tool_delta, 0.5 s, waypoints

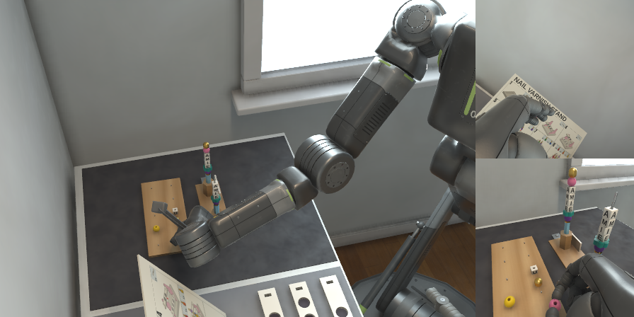R -134 1054 814, -48 84 26, 48 0 88, 4, tips 18 31 106, 19 56 108, 6 44 67, -10 41 60, -21 40 54. L 226 702 391, -64 17 75, 76 -1 65, 96, tips 15 12 123, 21 -106 124, 4 -106 125, -13 -107 122, -28 -104 102. Base. Camera 1088, 0 71 71, 100 0 0

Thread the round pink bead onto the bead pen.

R556501414500500500497t500500499i500496498m500500500r500501499l500500499 L500500500 B500500500
